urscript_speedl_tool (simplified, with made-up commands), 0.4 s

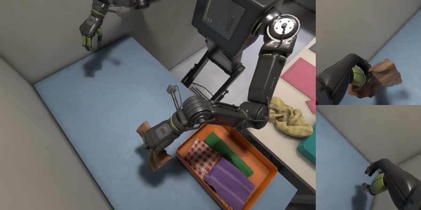R -265 614 626, -9 99 -12, -57 -15 -81, 29, tips 15 25 124, 24 69 126, 6 69 125, -10 40 66, -22 39 60. L 14 611 171, -9 100 -4, 89 9 45, 0, tips 16 -42 122, 24 -56 125, 5 -56 125, -11 -42 56, -22 -42 51. Base. Camera 830, 5 88 46, 100 -5 0

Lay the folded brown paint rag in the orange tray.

right: speedl(in_tool([0.001, 0.000, 0.000, 0.00, 0.00, 0.00]), a=5)
right: rq_move(177)
right: set_thumb([0.000, 0.000, 0.000])
right: set_index([0.000, 0.000, 0.000])
right: set_middle([0.000, 0.000, 0.000])
right: set_ring([0.000, 0.000, 0.000])
right: set_little([0.000, 0.000, 0.000])
left: speedl(in_tool([-0.131, 0.027, 0.013, -0.02, -0.03, -0.19]), a=5)
left: rq_move(255)
left: set_thumb([0.000, 0.000, 0.000])
left: set_index([0.000, 0.000, 0.000])
left: set_middle([0.000, 0.000, 0.000])
left: set_ring([0.000, 0.000, 0.000])
left: set_little([0.000, 0.000, 0.000])
set_base([0.000, 0.000, 0.000])
